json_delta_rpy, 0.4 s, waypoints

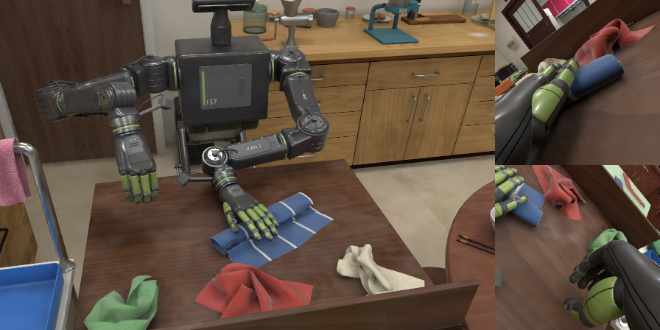R 540 -257 889, 0 0 -100, 96 26 0, 20, tips 15 29 124, 21 64 125, 4 64 125, -13 65 122, -27 67 109. L 602 -47 759, 51 8 -86, -79 -35 -50, 30, tips 56 -103 74, 27 -143 97, 4 -154 102, -18 -145 98, -40 -121 87. Base. Camera 1386 -207 1496, -82 18 -54, 20 98 1

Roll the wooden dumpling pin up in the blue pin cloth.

{"right": {"position": {"x": 0.0, "y": 0.1, "z": 0.0}, "thumb": {"thumb_x": 0.1, "thumb_y": -0.3, "thumb_z": 0.0}, "index": {"index_x": 0.0, "index_y": -0.1, "index_z": -0.1}, "middle": {"middle_x": 0.0, "middle_y": 0.6, "middle_z": -0.3}, "ring": {"ring_x": 0.0, "ring_y": 0.1, "ring_z": 0.0}, "little": {"little_x": -0.8, "little_y": -0.8, "little_z": -0.2}}, "left": {"position": {"x": 15.3, "y": 8.2, "z": -4.0}, "rotation": {"roll": -0.7, "pitch": 0.0, "yaw": 0.0}, "thumb": {"thumb_x": 0.0, "thumb_y": 0.1, "thumb_z": 0.1}, "index": {"index_x": 0.1, "index_y": 0.0, "index_z": 0.3}, "middle": {"middle_x": -0.1, "middle_y": 0.4, "middle_z": 0.0}, "ring": {"ring_x": 0.0, "ring_y": 0.3, "ring_z": 0.6}, "little": {"little_x": 0.8, "little_y": 1.2, "little_z": 1.5}}, "base": {"forward": -0.2, "left": -0.3, "turn_left": 0.0}}
